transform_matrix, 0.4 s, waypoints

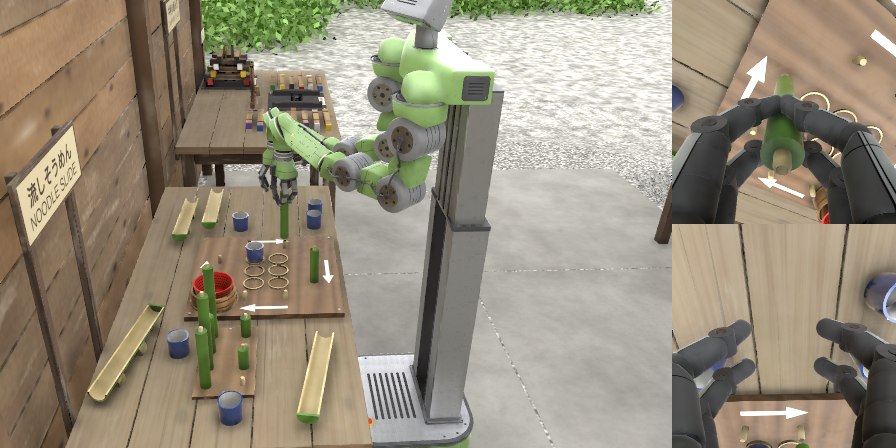R 440 -451 131, 0 0 -100, -100 0 0, 51, tips 19 -33 147, 18 34 146, -18 34 146, -18 -34 147. L 412 -191 196, 0 0 -100, -49 87 0, 0, tips 20 2 145, 18 -7 146, -18 -5 144, -18 4 145. Base. Camera 421 1646 1086, -9 -88 -47, -100 8 3
right matrix: -0.005 -1.000 0.001 0.440 -1.000 0.005 0.000 -0.451 0.000 -0.001 -1.000 0.131; gripper: 0.051; thumb: 0.019 -0.033 0.147; index: 0.018 0.034 0.146; middle: -0.018 0.034 0.146; ring: -0.018 -0.034 0.147
left matrix: -0.870 -0.493 0.001 0.412 -0.493 0.870 0.001 -0.191 -0.001 0.000 -1.000 0.196; gripper: 0.000; thumb: 0.020 0.002 0.145; index: 0.018 -0.007 0.146; middle: -0.018 -0.005 0.144; ring: -0.018 0.004 0.145
base: 0.000 0.000 0.000

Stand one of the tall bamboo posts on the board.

right matrix: -0.007 -1.000 -0.005 0.440 -1.000 0.007 -0.001 -0.451 0.001 0.005 -1.000 0.131
left matrix: -0.866 -0.501 -0.002 0.411 -0.501 0.866 0.001 -0.191 0.001 0.002 -1.000 0.189; thumb: 0.018 -0.025 0.126; index: 0.018 0.033 0.116; middle: -0.018 0.031 0.117; ring: -0.018 -0.033 0.116
